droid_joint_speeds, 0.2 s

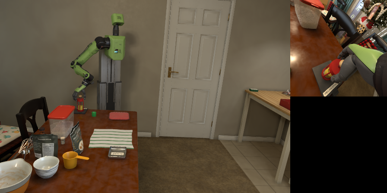R joints -30 40 116 -86 102, 264 -419 128, 0 4 -100, 15 -99 -4, 66, tips 16 6 125, 21 87 126, 4 87 125, -13 87 121. Torso joints 854. Base. Camera 2306 -873 773, -84 47 -28, 47 88 6

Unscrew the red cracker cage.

[0.69, -0.41, -0.37, -1.27, 1.10, 0.32, 0.000, 0.000, 0.000, 0.000, 0.000, 0.000, 0.000, 0.000, 0.000, 0.000, 0.000, 0.000, 0.000, 0.000, 0.000, 0.00]
